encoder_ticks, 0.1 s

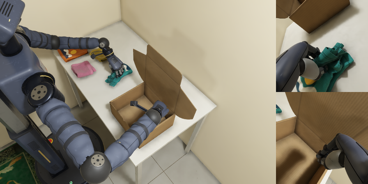R joints 103 89 -121 107 105 -31 -11, 474 -386 963, 1 22 -97, 94 34 9, 0, tips 13 41 124, 22 49 125, 4 51 125, -13 51 121, -28 53 109. L joints 36 25 -49 84 69 -65 -47, 511 57 811, 0 -2 -100, -16 99 -2, 9, tips 16 -38 123, 22 -62 125, 4 -61 125, -13 -59 122, -28 -59 110. Torso joints 744. Base. Camera 79 -804 1933, 34 48 -81, 81 -58 0
3214,3060,668,3265,3239,1694,1922,0,13,41,124,22,49,125,4,51,125,-13,51,121,-28,53,109,2458,2336,1489,3001,2835,1312,1510,9,16,-38,123,22,-62,125,4,-61,125,-13,-59,122,-28,-59,110,744,0,0,2048

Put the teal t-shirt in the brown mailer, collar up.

3214,3060,668,3266,3239,1694,1922,0,14,45,123,23,52,126,4,50,125,-13,50,121,-28,53,109,2466,2342,1492,3024,2835,1298,1531,0,18,-63,112,21,-45,119,5,-53,122,-13,-56,121,-27,-58,109,744,0,0,2048
